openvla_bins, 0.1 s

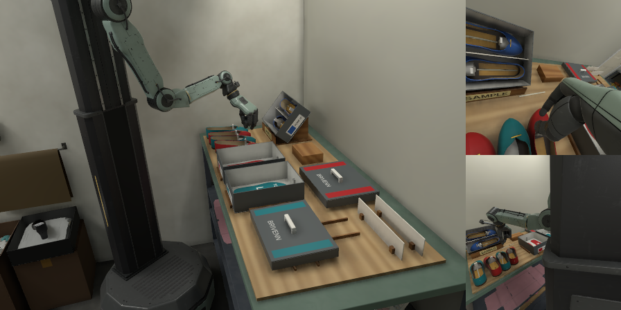R 81 -145 1838, 6 84 54, 83 26 -50, 4, tips 20 39 148, 21 71 150, 8 53 89, -13 48 79. Base. Camera 767, -7 -91 -41

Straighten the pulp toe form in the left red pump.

125 131 127 120 125 119 9 128 128 128 128 128 128 128 128 128 128 128 129 128 128 128
